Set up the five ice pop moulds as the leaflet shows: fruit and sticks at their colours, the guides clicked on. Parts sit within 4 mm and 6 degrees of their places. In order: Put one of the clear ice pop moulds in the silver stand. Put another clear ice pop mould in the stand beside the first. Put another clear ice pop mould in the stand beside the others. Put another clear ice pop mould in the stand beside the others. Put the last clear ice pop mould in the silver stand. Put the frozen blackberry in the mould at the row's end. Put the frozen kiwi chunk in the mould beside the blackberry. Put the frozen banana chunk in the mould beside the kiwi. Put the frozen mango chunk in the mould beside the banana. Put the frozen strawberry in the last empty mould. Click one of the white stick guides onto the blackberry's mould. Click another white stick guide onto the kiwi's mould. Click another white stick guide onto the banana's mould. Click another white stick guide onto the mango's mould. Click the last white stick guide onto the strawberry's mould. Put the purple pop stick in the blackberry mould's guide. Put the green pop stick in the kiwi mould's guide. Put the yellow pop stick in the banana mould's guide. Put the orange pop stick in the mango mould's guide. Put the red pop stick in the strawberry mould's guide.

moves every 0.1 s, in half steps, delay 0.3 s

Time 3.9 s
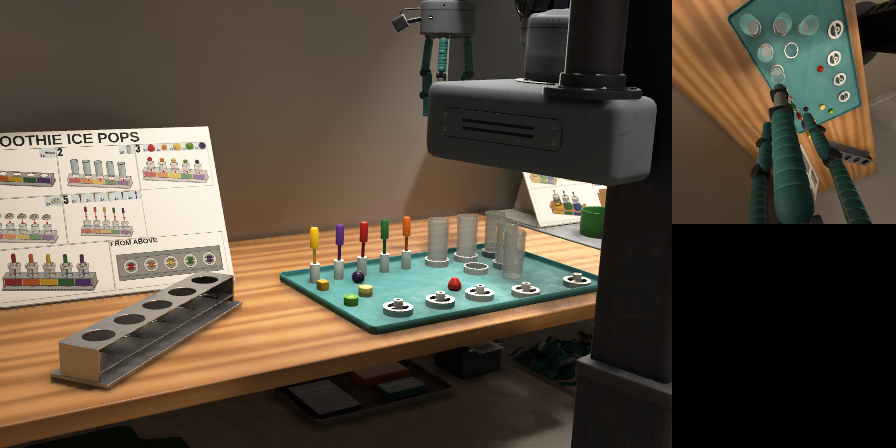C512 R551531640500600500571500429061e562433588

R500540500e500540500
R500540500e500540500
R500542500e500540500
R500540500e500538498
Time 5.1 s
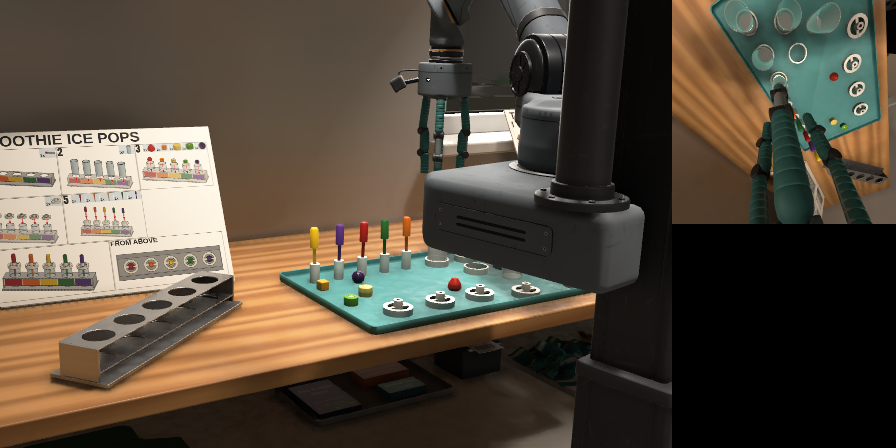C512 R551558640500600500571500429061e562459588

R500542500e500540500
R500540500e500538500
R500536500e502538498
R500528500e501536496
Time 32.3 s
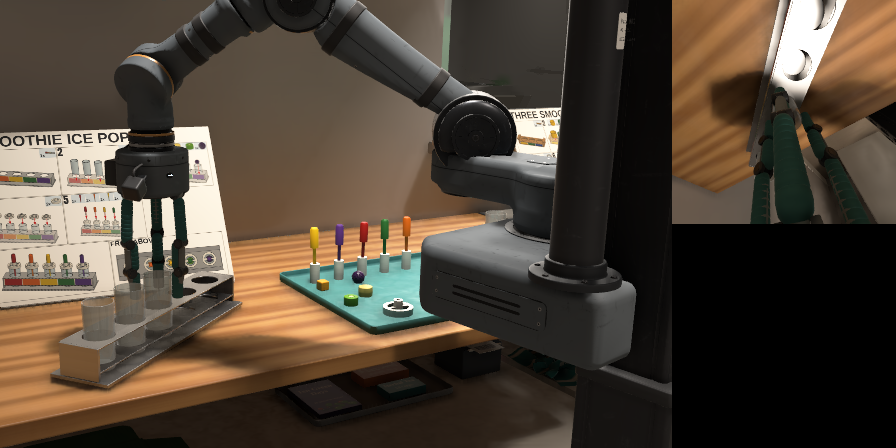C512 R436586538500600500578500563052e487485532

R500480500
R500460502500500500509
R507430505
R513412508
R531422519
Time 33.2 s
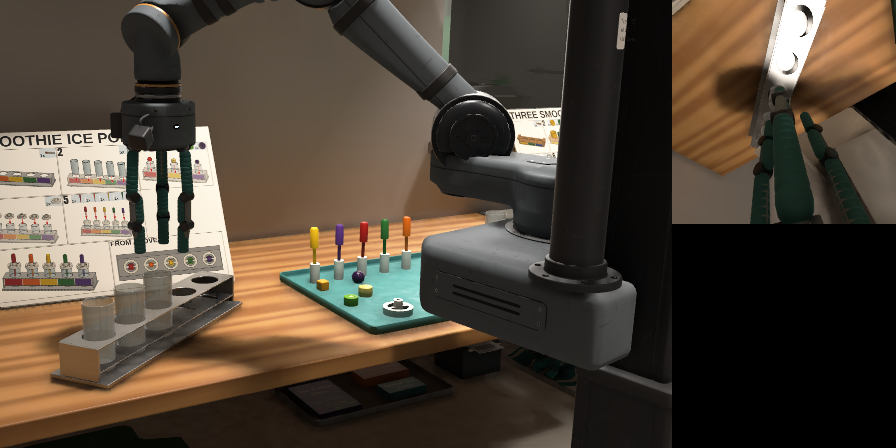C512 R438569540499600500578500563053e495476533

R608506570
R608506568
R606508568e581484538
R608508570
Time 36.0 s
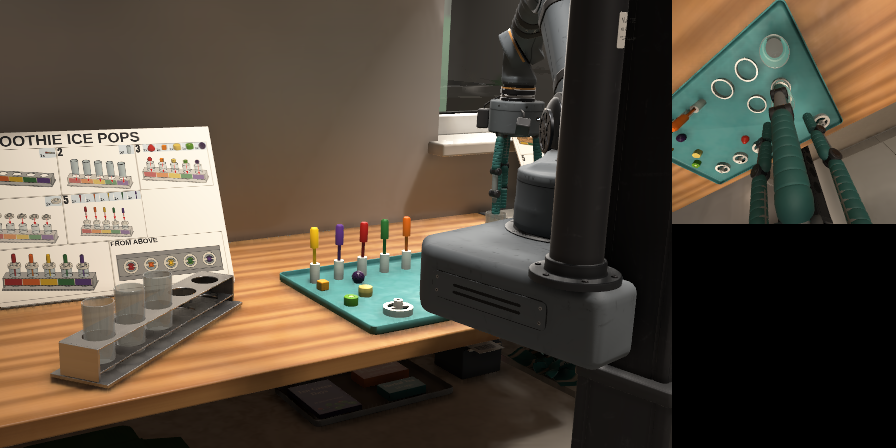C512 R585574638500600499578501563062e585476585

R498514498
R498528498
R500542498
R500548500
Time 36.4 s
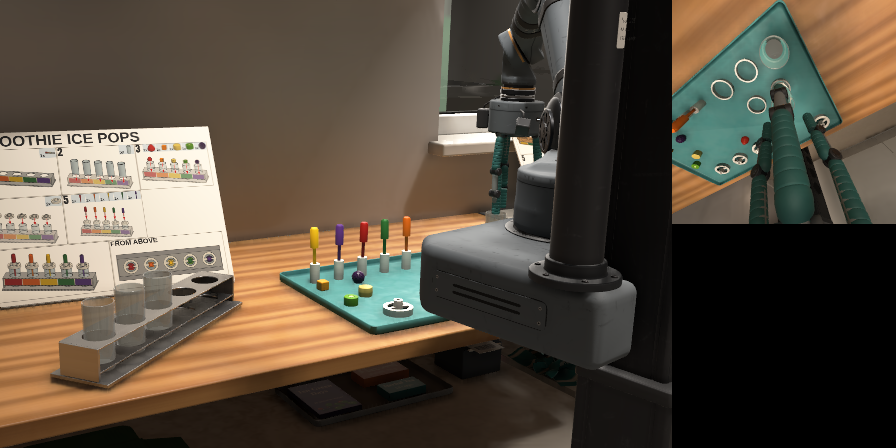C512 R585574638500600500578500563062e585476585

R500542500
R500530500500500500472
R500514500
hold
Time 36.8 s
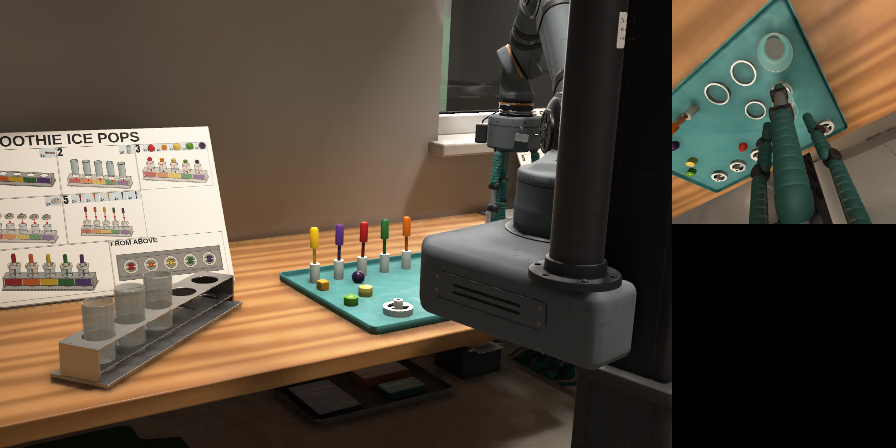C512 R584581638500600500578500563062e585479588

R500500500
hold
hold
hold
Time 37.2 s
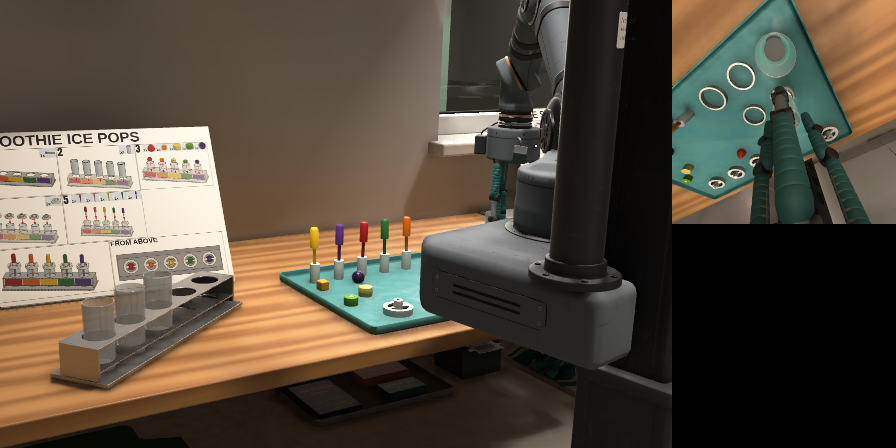C512 R584587638500600500578500563050e585480589

hold
R500498500
R500482500
R495462497e503486481
R471446484
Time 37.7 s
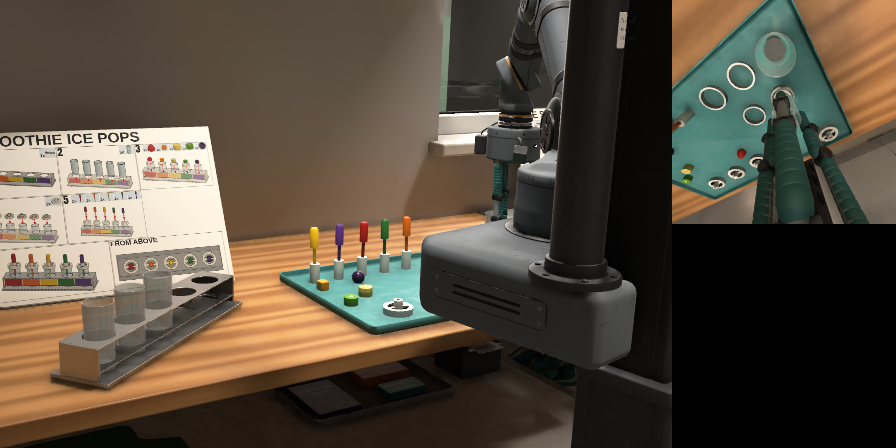C512 R584587638500600500578500563039e585480589

R445438470
R414450455
R396470443
R389484440
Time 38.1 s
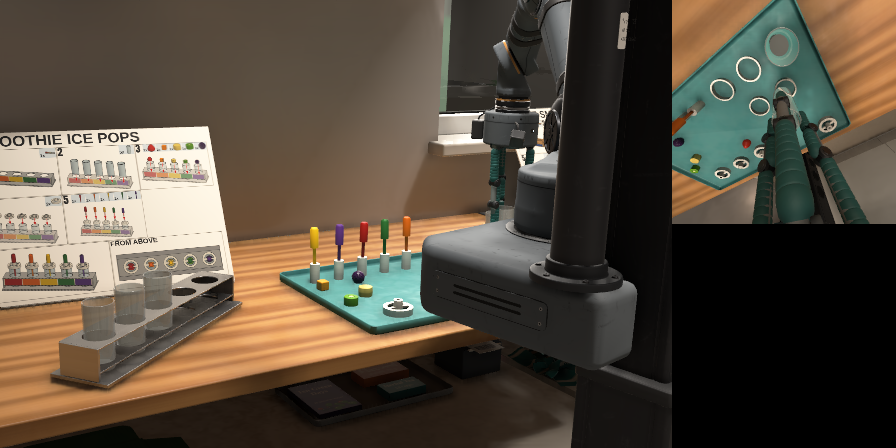C512 R581578636500600501578500563039e584477585

R389492438
R389496438
R389498438
R389498440
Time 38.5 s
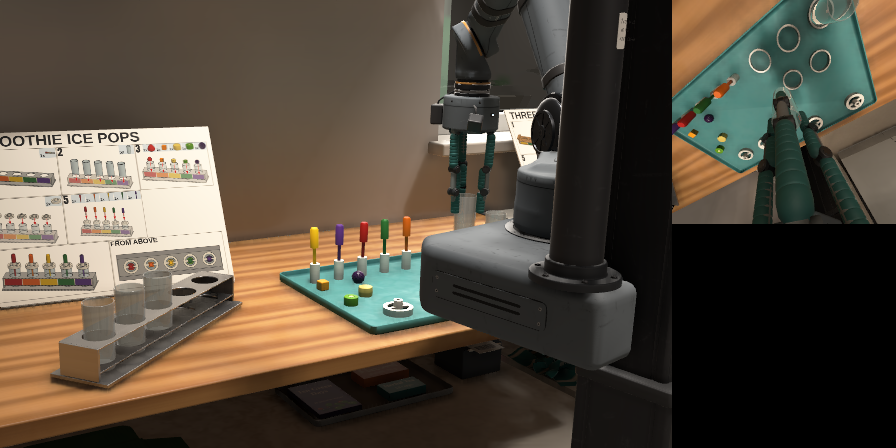C512 R561572625500600501578499563039e573468575

R387498439
R389498440
R389500438
R389500440500500500500
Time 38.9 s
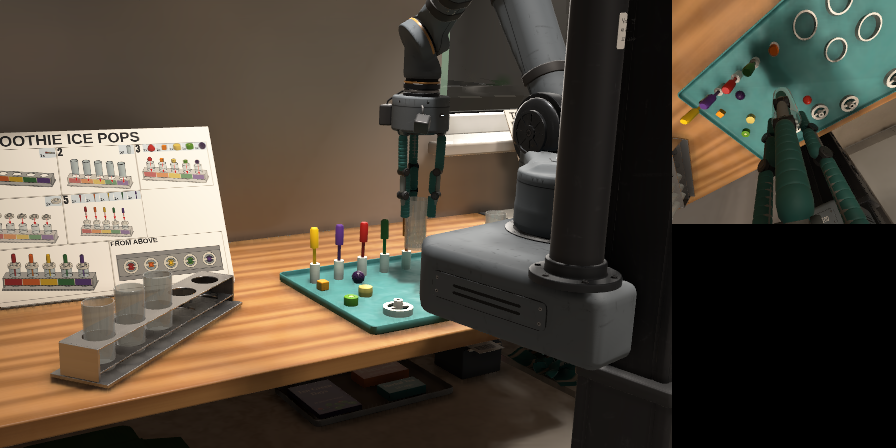C512 R537571611500600500578500563039e560465568

R389498440
R389498438
R389500438e434514480
R389500440
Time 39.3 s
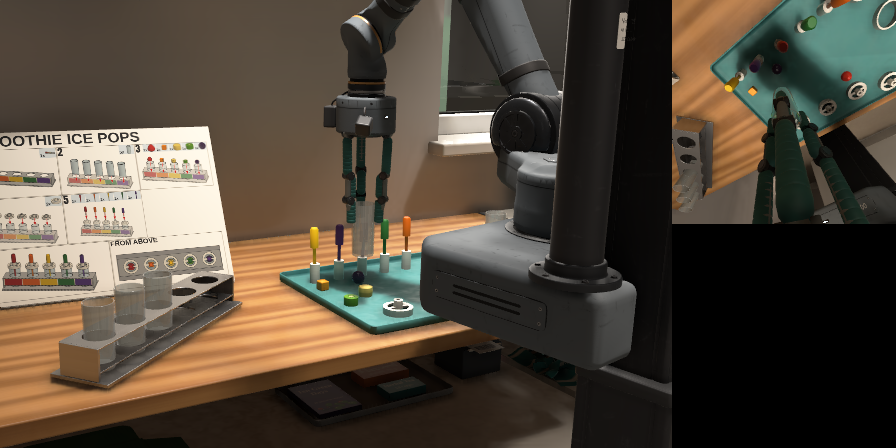C512 R513571598500600500578500563039e546464562

R390498442
R389498440
R389500440
R389500440
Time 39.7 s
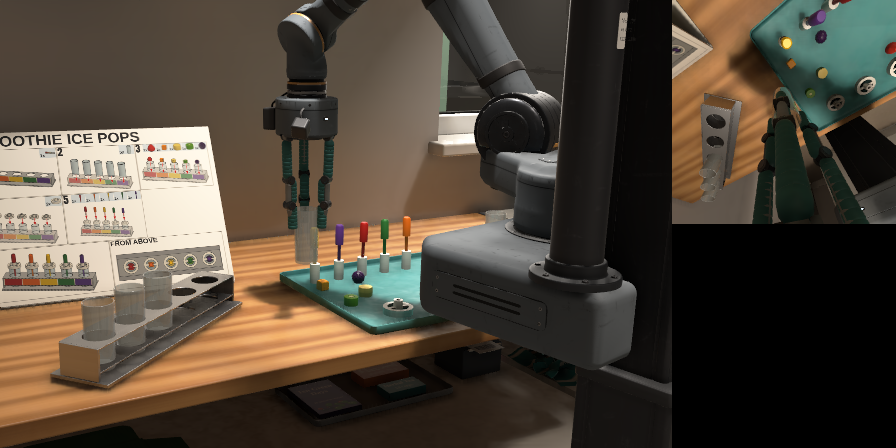C512 R485570583500600500578499563039e530467557

R389500440
R398500445
R409500451
R432498464
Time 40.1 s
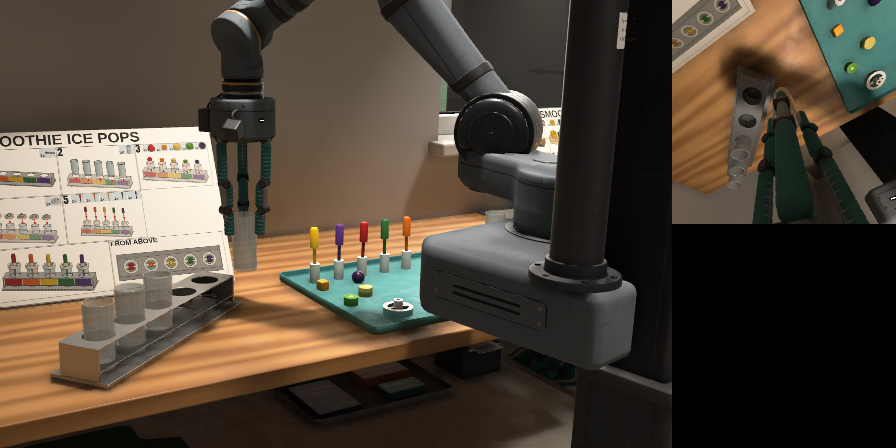C512 R461570569500600500578500563039e513472550

R456498479
R480500491
hold
R500500500
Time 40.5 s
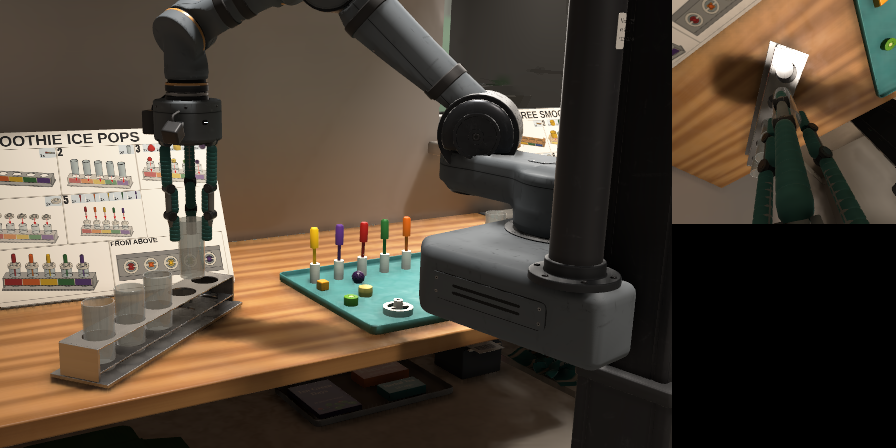C512 R444570559500600500578500563039e498478544

hold
R500500498
R500504486
R498512476500500498500
R499528478
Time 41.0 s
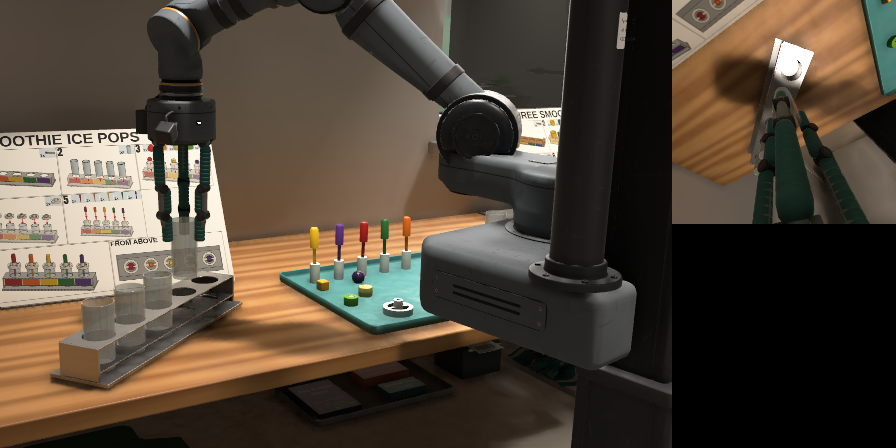C512 R442570559499600500578500563039e497479543

R498544484
R499550494
R500550498
R500540500
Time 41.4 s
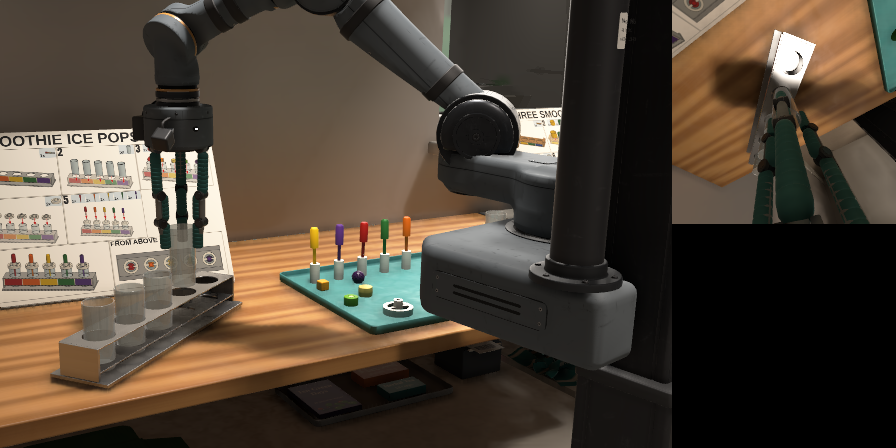C512 R442573555500600500578499563039e495480541

R502530500500500502514
R500514502
R500504500
R500500500
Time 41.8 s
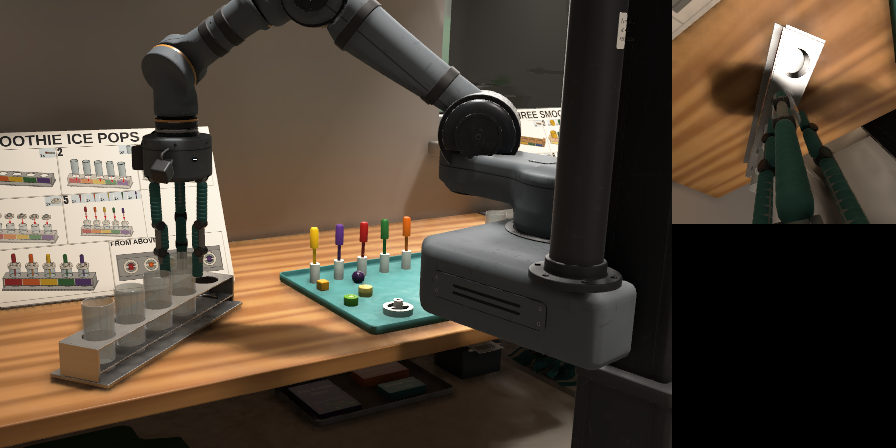C512 R442584554501600500578500563039e492484542

R500496500
R500480500
R502460502500500500509
R507432505
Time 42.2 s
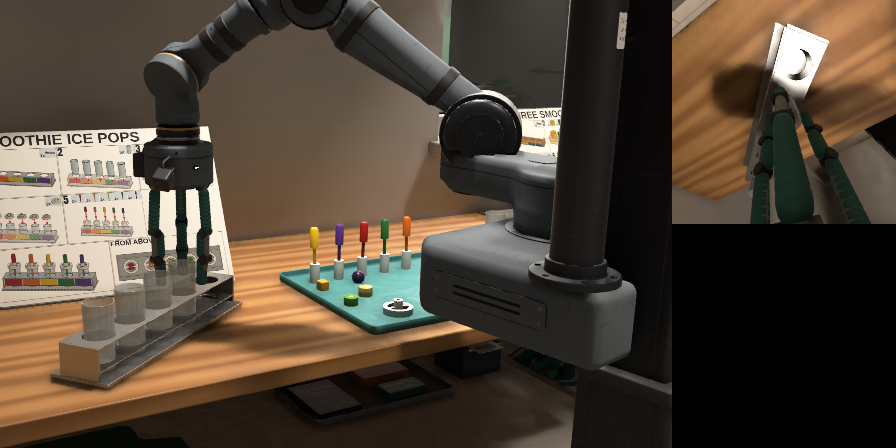C512 R442586554500600500578500563053e492484542

R511414508
R527422520
R546444533
R569474552
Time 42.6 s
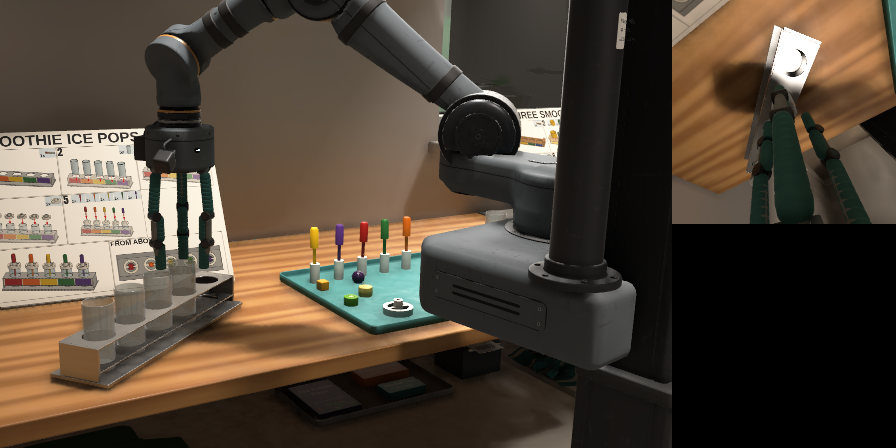C512 R443577555499600500578500563060e495480541

R587498565
R598508572
R601506573e574486543
R603506573
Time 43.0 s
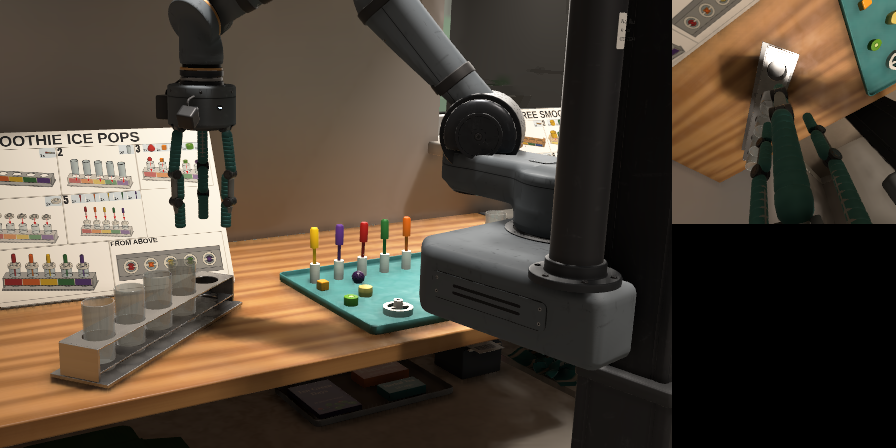C512 R452565562499600501578500563062e506472544

R603508575
R601508575
R601508573
R603506575
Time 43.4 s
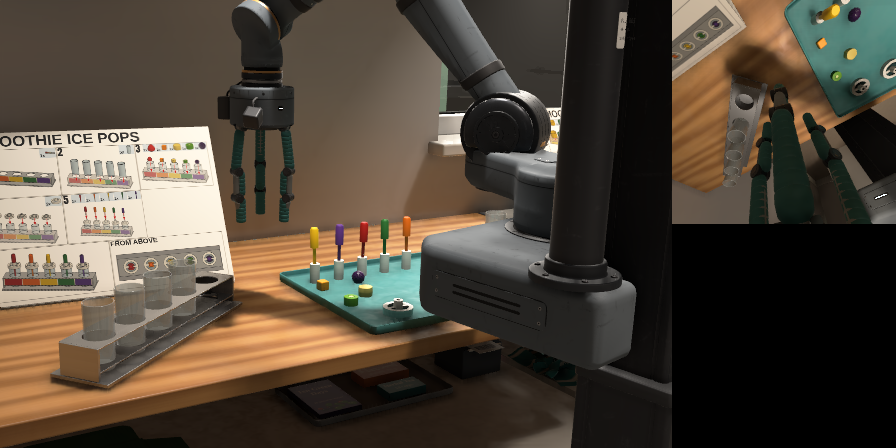C512 R471566576499600501578500563062e522468553

R601506575
R601508573
R601508573500500500500
R601508575
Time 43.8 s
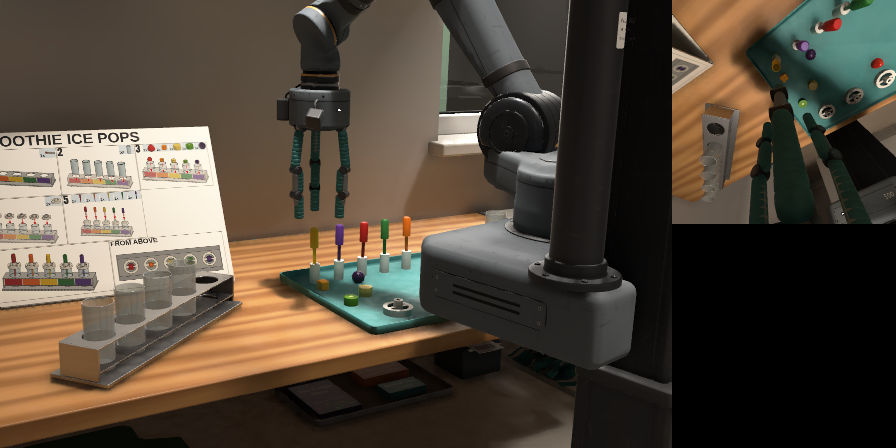C512 R496568595500600500578500563062e536467561

R601508575
R601508573
R601508573
R601508575
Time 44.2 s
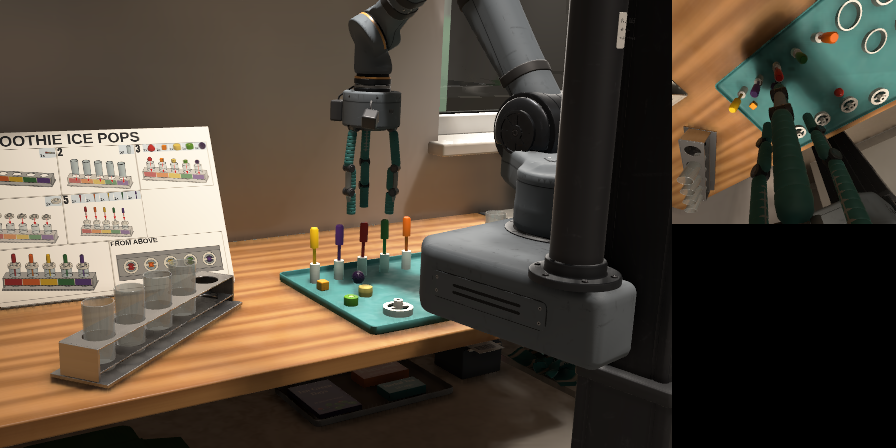C512 R518570611499600500578501563062e548468569

R601508575
R601508575
R601508575
R601508575
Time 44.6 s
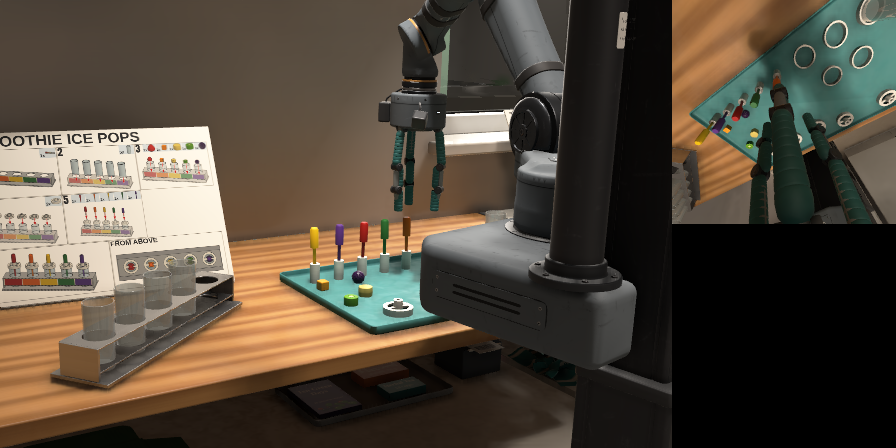C512 R540571627500600500578501563062e559471579

R599508574
R592508569502500500500
R583508562
R562506547
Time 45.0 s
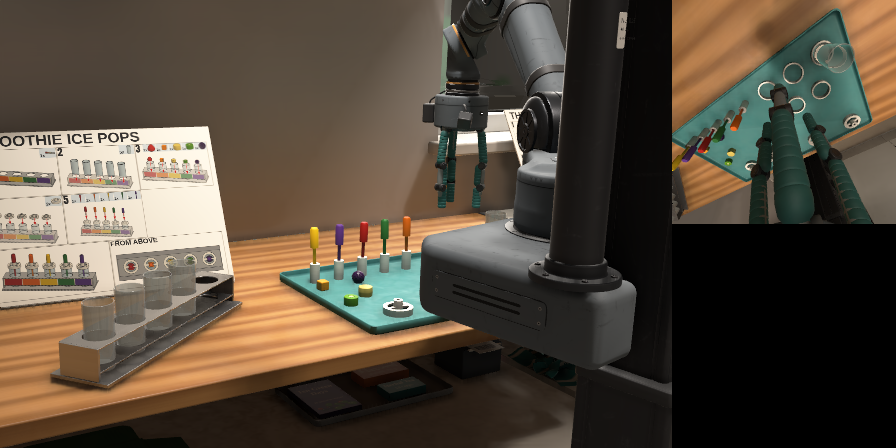C512 R562573644500600499578501563062e570480590

R537502531
R517500516
hold
hold
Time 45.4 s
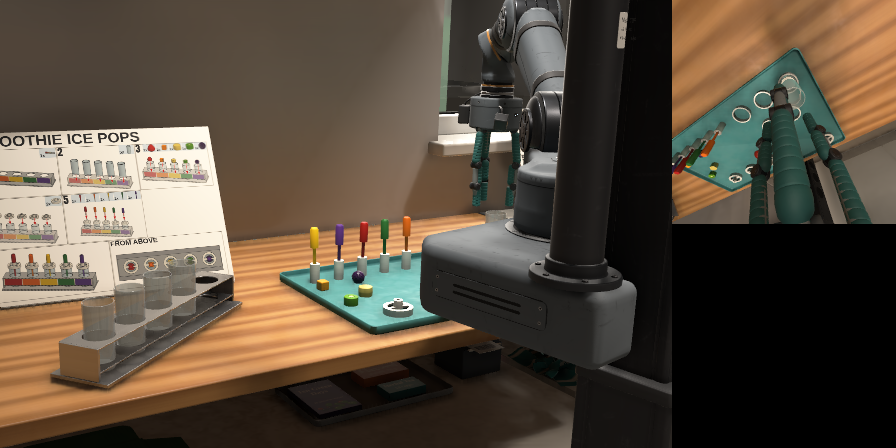C512 R579574656500600499578501563062e579492599

hold
R502512500
R506524497
R506540497
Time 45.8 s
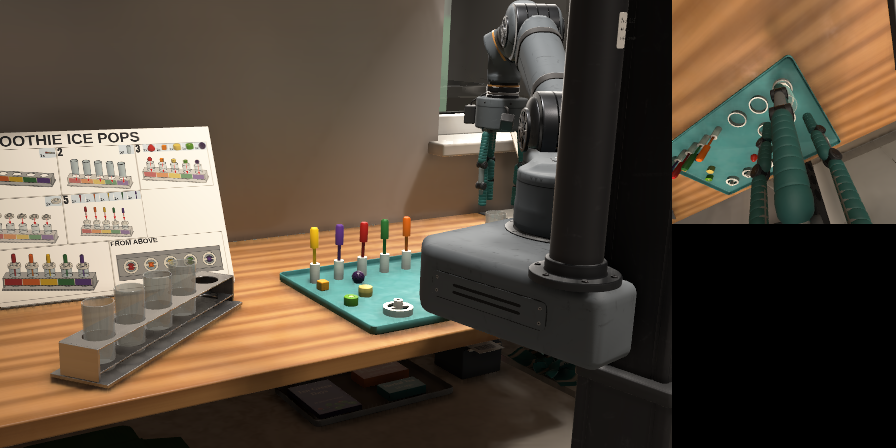C512 R582575659500600500578500563062e580495601

R502548500
R500544500
R500530500500500500472
R500514500
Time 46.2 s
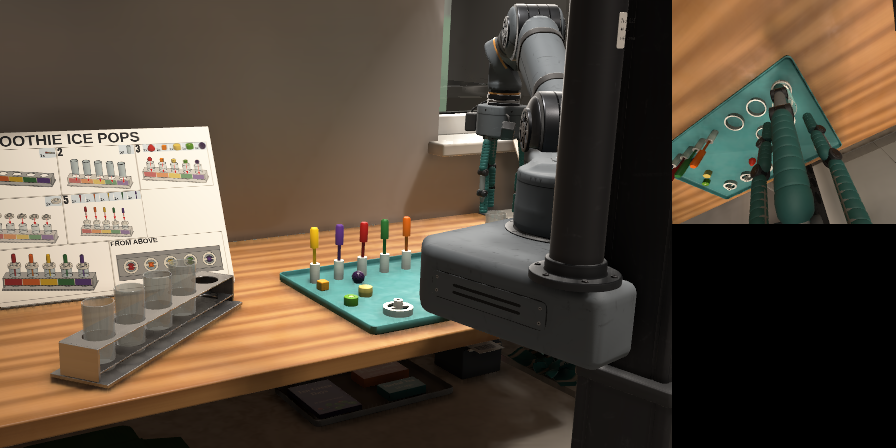C512 R583579658500600500578500563062e581495601

R500504500
hold
hold
hold
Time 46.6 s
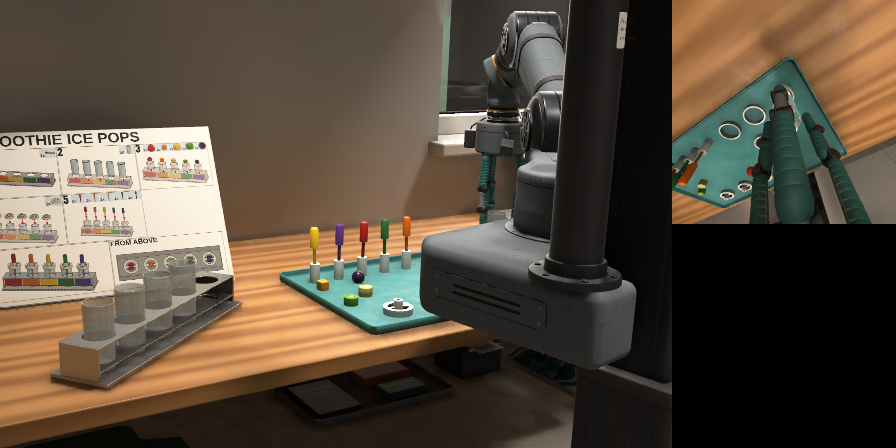C512 R583587658500600500578500563055e581498602

R500496500
R500480500
R498456500
R489424494
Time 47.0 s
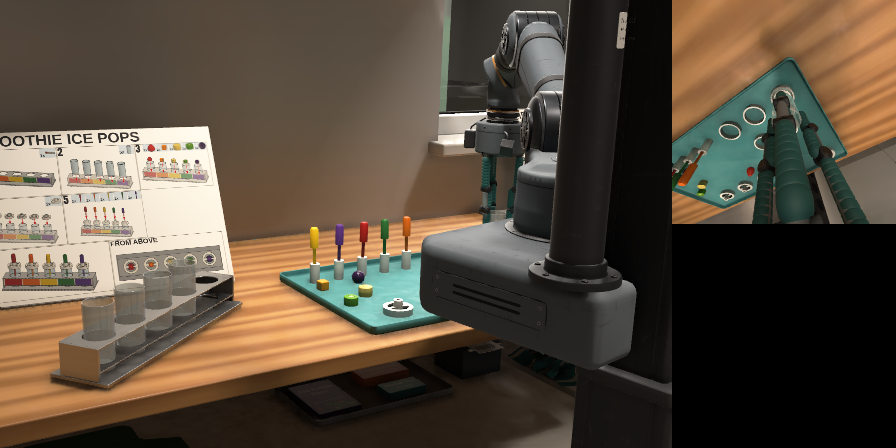C512 R583587658500600500578500563039e581498602

R473402484
R446404466e474442464
R419420450e462436453
R401442437
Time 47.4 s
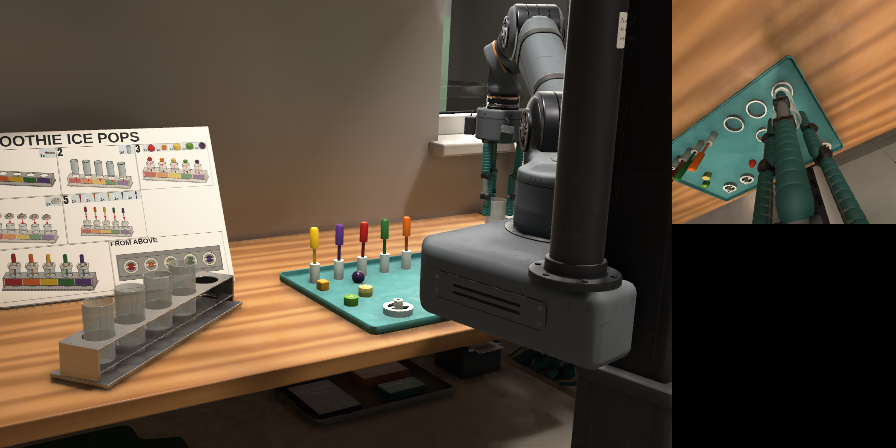C512 R582577658500600500578500563039e580493600

R388464430
R386484429
R384496429
R386500429
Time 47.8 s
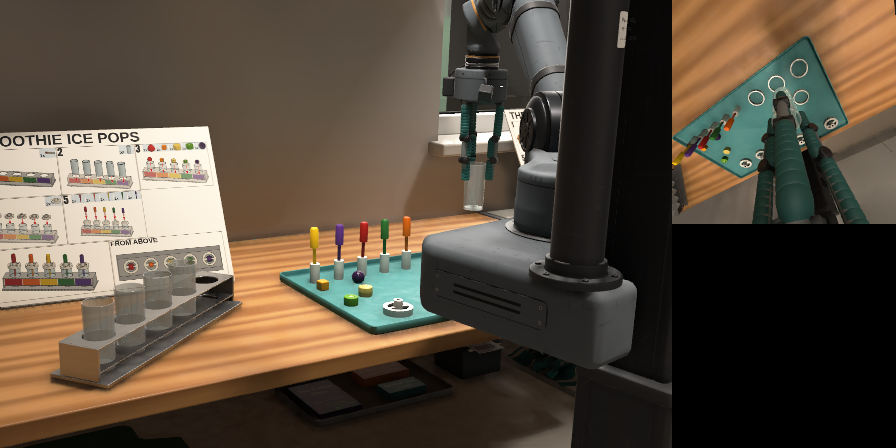C512 R567559648500600501578499563039e572479590

R386500429
R386500429
R386500429
R386500429
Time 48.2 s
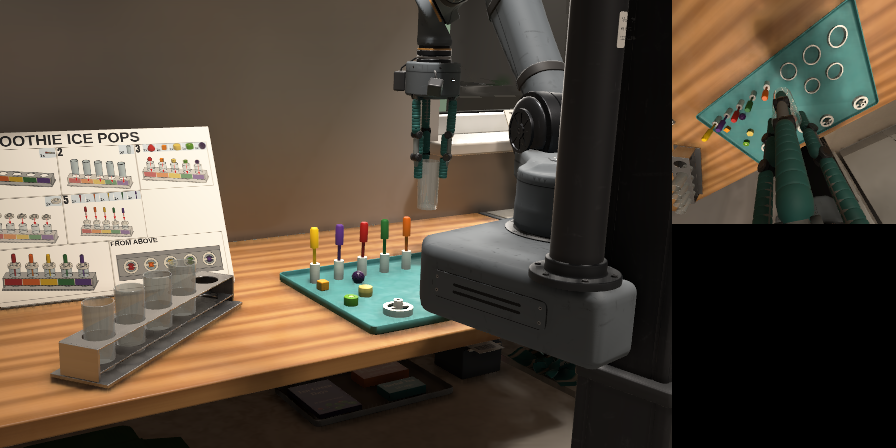C512 R542558633500600501578499563038e560470578

R386500429
R388500430
R388500430e439508475
R386502431
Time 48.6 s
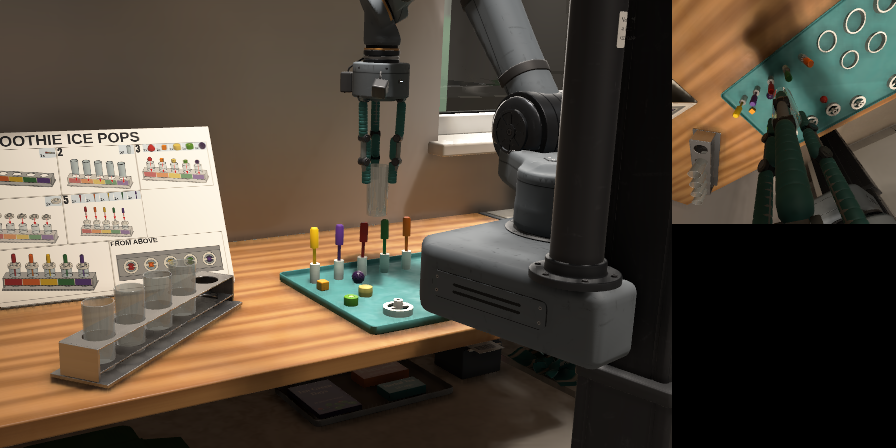C512 R517558617500600500578500563038e547467570

R388500430500500500500
R386500431
R386504431
R386510431
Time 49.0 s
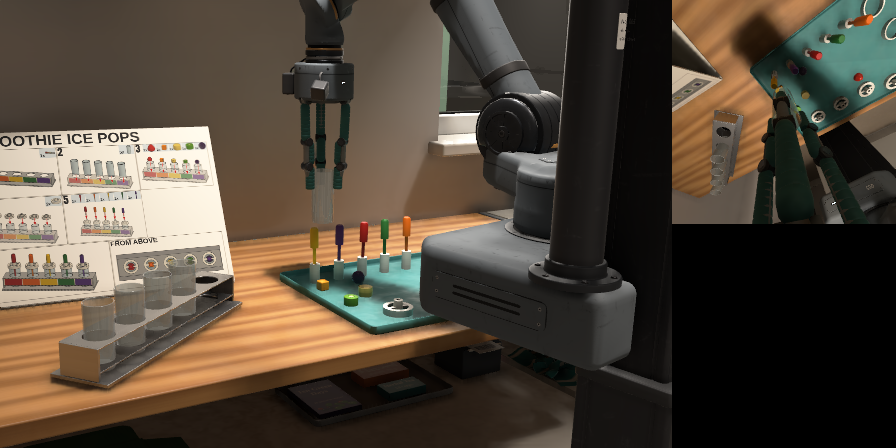C512 R495558604500600500578500563038e533468563

R390516432
R399530439
R415544450
R447548470
